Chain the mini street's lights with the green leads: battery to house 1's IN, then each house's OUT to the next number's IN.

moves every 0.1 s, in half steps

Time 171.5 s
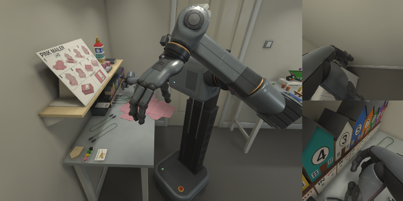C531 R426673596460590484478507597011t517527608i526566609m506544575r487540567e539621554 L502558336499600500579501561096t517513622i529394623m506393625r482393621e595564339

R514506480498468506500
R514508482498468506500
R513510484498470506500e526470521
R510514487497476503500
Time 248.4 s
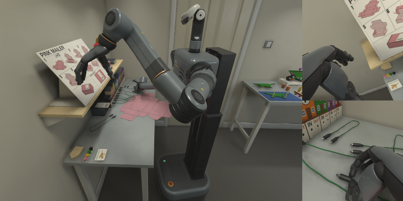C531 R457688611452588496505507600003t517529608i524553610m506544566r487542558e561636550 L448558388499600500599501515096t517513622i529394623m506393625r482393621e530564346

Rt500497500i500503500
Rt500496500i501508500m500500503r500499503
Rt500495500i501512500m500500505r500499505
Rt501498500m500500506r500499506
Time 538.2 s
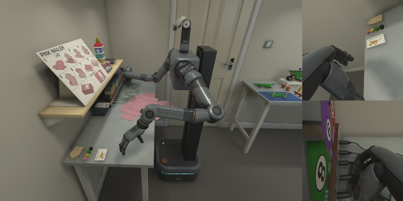C531 R424682663449586499542526587000t515540606i525555610m506545564r487542557e516641598 L475659393499600499589501545096t517513622i529394623m506393625r482393621e587621413

R472496483 L499502498
R470496484501496502500
R468498484 L497504497
L497504497
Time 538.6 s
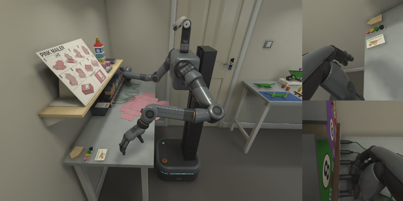C531 R422682662449586499542526587000t515541606i525556610m506545564r487542557e515641598 L475659393499600499589501545096t517513622i529394623m506393625r482393621e587621413

R473498485 L497504497
hold
L495504497
Rt505517489i498477483r500501500
R480498489t507523483i498472476
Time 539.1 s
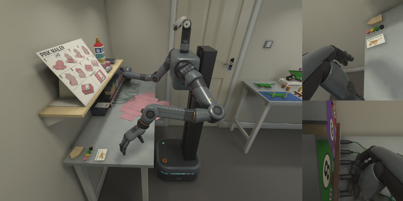C531 R422682662449586499542526587000t515542606i525556610m506545564r486542557e515641598 L476658393499600499589501545096t517513622i529394623m506393625r482393621e587621413

R488498493i498471475
R496498495t508523483
R503498497r500500499
R501498498
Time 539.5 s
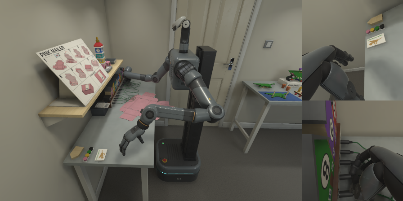C531 R423682663449586499541526587000t514543605i525556610m506545564r486543557e516642598 L475659393500600499589501545096t517513622i529394623m506393625r482393621e587621413

R499498496t508522484 L498502499
R501498498t506515490i498478482m500499502r500499502e506502507 L496500501
R499498496t504501498i499492493m500500506r500498506
R501498498t503490502i501504498m500498508r500499507 L498500501
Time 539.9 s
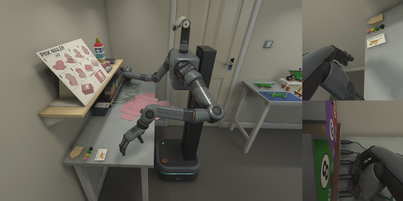C531 R423682663449586499541526588000t515541605i525556610m506544568r487541560e516642599 L475659393500600499589501546096t517513622i529394623m506393625r482393621e587621413

Rt503488503i501506499m500499508r500500507
R499500498500500500500t503489502i501507499r500499505
Rt501493501i500504500m500501503 L498500501
R501502502t500499500
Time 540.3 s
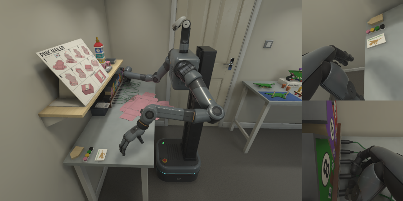C531 R423682662449586499541526588006t518530607i525561608m506544575r487540566e517642598 L475659393500600499589501546096t517513622i529394623m506393625r482393621e587621413

Ri500501501
R503498503
R505492503t499500500i500502501
R511482501i500503501 L500500500
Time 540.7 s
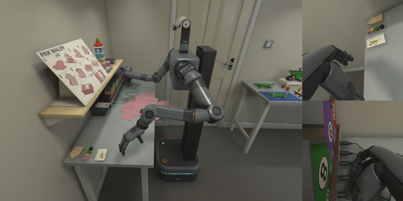C531 R424681663449586499541526588006t517530608i525562609m506544575r487540566e517642599 L475659393500600499589501545096t517513622i529394623m506393625r482393621e587621413

R518474497t499497500i500504501
R524468497t500498500i500502500 L502500499
R526466497t500497500i500502500 L504500499
R522474498
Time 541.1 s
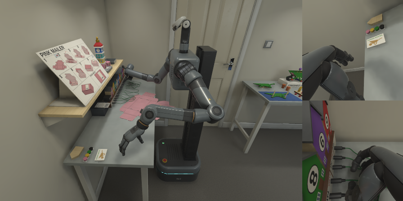C531 R429674662449586499541526588011t517528607i526565609m506544575r487540566e520644598 L475659393500600499589501545096t517513622i529394623m506393625r482393621e587621413

R514484498
R508492500
hold
hold
hold
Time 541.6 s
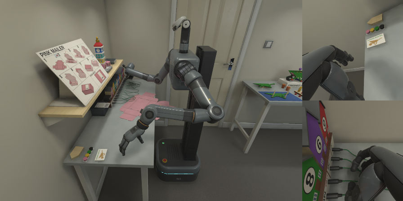C531 R430673662449586499541526588012t517527607i526566609m506544575r487540566e522645597 L475659393500600499589501545096t517513622i529394623m506393625r482393621e587621413

R505496496502494499500t500494500i500505500
R514492492502488499500t500497500i500503500
R528488483504480499500t500493500i500507500
R541482477504474501500t500498500i500502500
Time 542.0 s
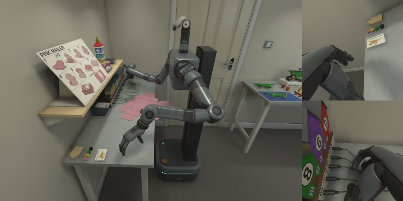C531 R433671660450586496533524591018t517523608i526570609m506544575r487540566e526647597 L475659393500600499589501545096t517513622i529394623m506393625r482393621e587621413

R549480475506468500500t500493500i500507499
R550478473506464498500t500498500i500502500e570522503
R550478473506464498500t500493502i500507502
R550478473506464500500t500489510i501510510
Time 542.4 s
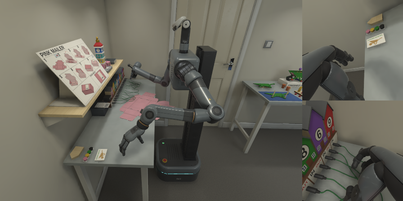C531 R444666654452587488509519598026t517517608i527576610m506544575r487540566e541652596 L475659393500600499589501545096t517513622i529394623m506393625r482393621e587621413

R550478473506466500500t500486514i501514515e571510508
R548478473506466500500t500483513i501516512e573504516
R545478474504468501500t500483506i501516505e568500511
R539482478503472503500t500485500i501514500
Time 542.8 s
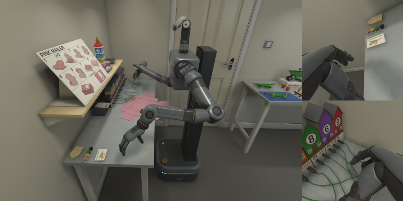C531 R455662647455587481485513598058t516496624i528597625m506544575r487540566e556653598 L475659393500600499589501545096t517513622i529394623m506393625r482393621e587621413

R532486482502476501500
R525490486502482501500
R520490490502486501500
R518492491502488499500
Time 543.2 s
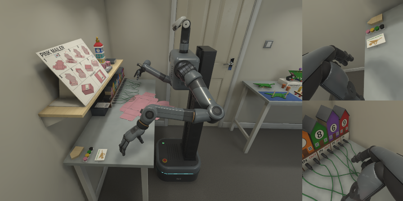C531 R461659644457587477470511595070t516488622i529604624m506544575r487540566e564653598 L475659393500600499589501545096t517513622i529394623m506393625r482393621e587621413

R516494491500488500500
R516494491501488502500
R516492491502488501500
R518492491502488501500
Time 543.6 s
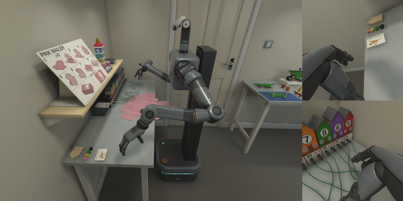C531 R464657641459588474462509592070t516488622i529604624m506544575r487540566e569652598 L475659393500600499589501545096t517513622i529394623m506393625r482393621e587621413

R518492491502488501500
R516492491501488502500
R517492493500490500500
R515494494500490500500
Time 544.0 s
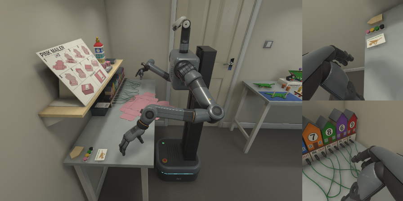C531 R468656639461588472454508589070t516488622i529604624m506544575r487540566e573651598 L475659393500600499589501545096t517513622i529394623m506393625r482393621e587621413

R510496493502492501500
R507498496
R503500497500498500500
hold
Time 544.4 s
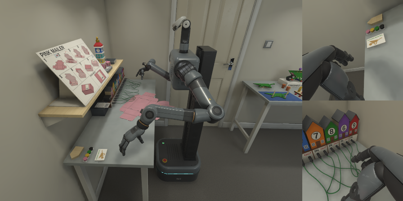C531 R470655638461588472451506587070t516488622i529604624m506544575r487540566e576651597 L475659393500600499589501545096t517513622i529394623m506393625r482393621e587621413

hold
hold
hold
hold
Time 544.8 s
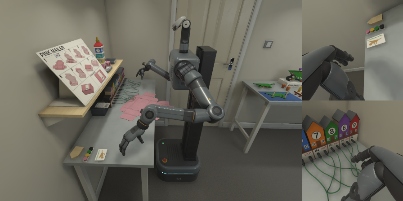C531 R470655638461588471451507587070t516488622i529604624m506544575r487540566e576651597 L475659393500600499589501545096t517513622i529394623m506393625r482393621e587621413

hold
hold
hold
hold
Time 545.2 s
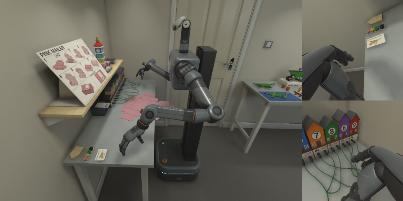C531 R470655638461588471451507587070t516488622i529604624m506544575r487540566e576651597 L475659393500600499589501545096t517513622i529394623m506393625r482393621e587621413

done
